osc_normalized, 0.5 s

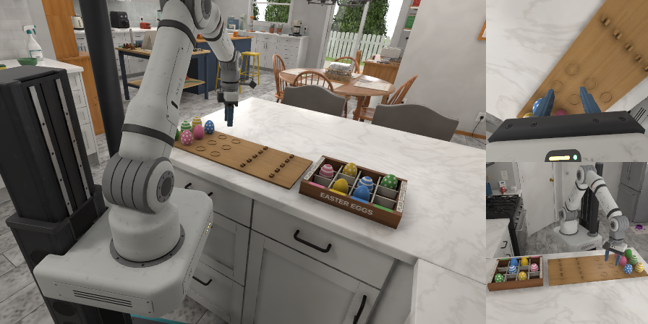R 130 568 93, 0 -1 -100, 37 -93 1, 50. Base. Camera 322 -434 475, -11 87 -48, 99 15 6

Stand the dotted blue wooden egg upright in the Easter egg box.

[-0.469, 0.261, 0.003, 0.000, 0.000, 0.000, 0.09, 0.000, 0.000, 0.000]
